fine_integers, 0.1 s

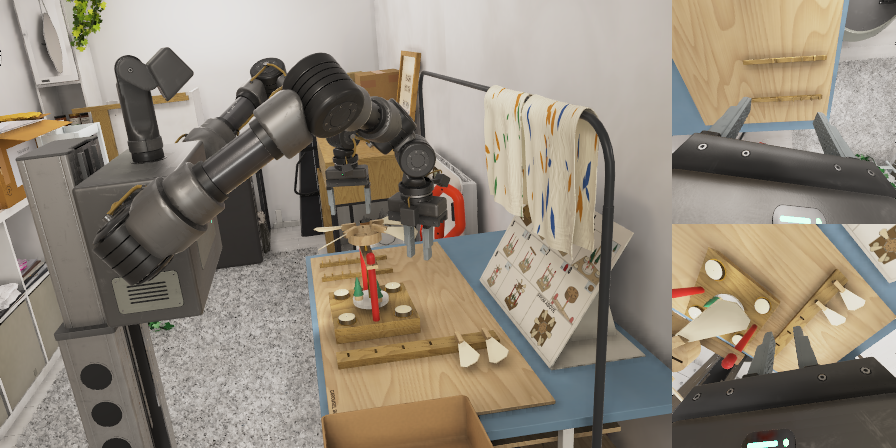R 567 -50 952, 0 6 -100, 78 -62 -4, 27. L 467 367 931, 0 0 -100, -96 28 0, 88. Base. Camera 349 -1137 1407, 5 95 -32, 99 -8 -11
56706,-5035,95227,-27771,-13382,-381,2682,46678,36697,93126,18839,-25122,-2,8760,0,0,0

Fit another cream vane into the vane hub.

59820,-8409,89636,-25028,-18198,-784,2735,46702,36663,93119,18837,-25120,-20,8760,-3,-2,3
